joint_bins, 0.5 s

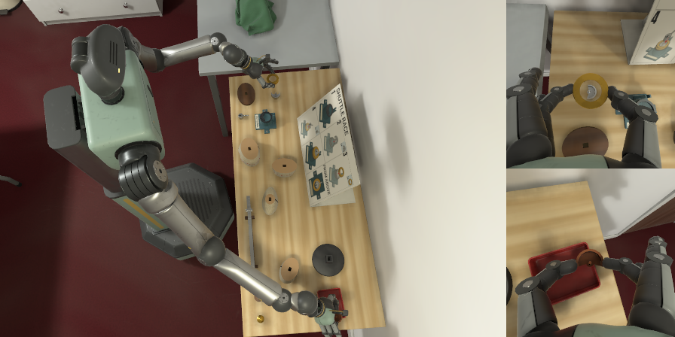R joints 17 33 39 54 -26 -48 93, 545 -764 54, 48 -35 -81, -39 -91 15, 35, tips 0 -28 129, 23 89 140, 0 24 131, -23 78 145. L joints 7 28 -5 107 -52 -50 144, 603 238 132, 65 -21 -73, -31 -95 0, 46, tips 0 33 144, 23 -78 145, 0 -31 146, -23 -78 145. Torso joints 797. Base. Camera 309 -668 1548, 6 35 -94, 96 -28 -4

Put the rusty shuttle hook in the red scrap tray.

123 123 129 139 128 123 131 41 128 128 128 128 128 128 128 128 128 128 128 128 128 128 128 128 128 128 128 63 128 128 128 128 128 128 128 128 128 128 128 128 128 128 128 128
